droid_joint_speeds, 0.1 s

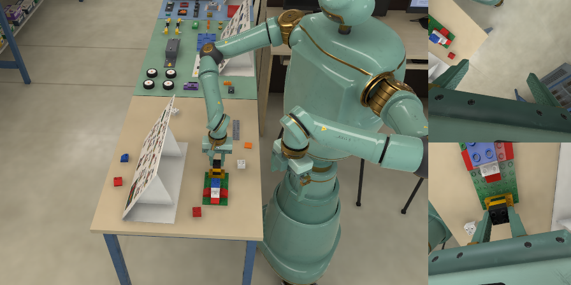R joints 73 29 -102 96 -136 84 -10, 417 -120 83, 1 0 -100, 85 -52 1, 31. L joints 120 57 -108 114 139 -107 89, 411 269 375, 0 0 -100, 0 100 0, 110. Torso joints 423. Base. Camera 922 790 1213, -34 -63 -70, -88 47 0

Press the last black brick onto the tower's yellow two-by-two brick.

[0.00, 0.01, 0.00, 0.02, -0.01, 0.00, 0.01, 0.82, 0.00, 0.00, 0.00, 0.00, 0.00, 0.00, 0.00, 0.00, 0.000, 0.000, 0.000, 0.00]
